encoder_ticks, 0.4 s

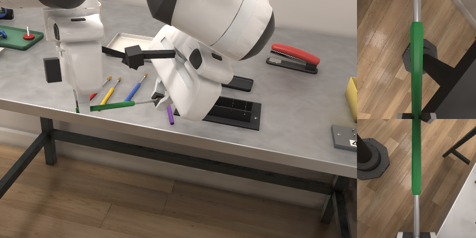R joints -29 24 57 123 11 42 -113, 552 -55 130, -16 43 -89, 77 62 16, 7. L joints 3 7 29 129 19 54 -32, 469 55 138, -26 -22 -94, -73 -59 34, 8. Camera -57 -245 516, 81 20 -56, 29 -95 8
1724,2321,2695,3443,2169,2521,763,7,2079,2124,2380,3512,2269,2658,1686,8

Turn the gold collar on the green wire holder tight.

1829,2374,2610,3308,2081,2737,905,0,2129,2081,2384,3566,2054,2552,1876,0
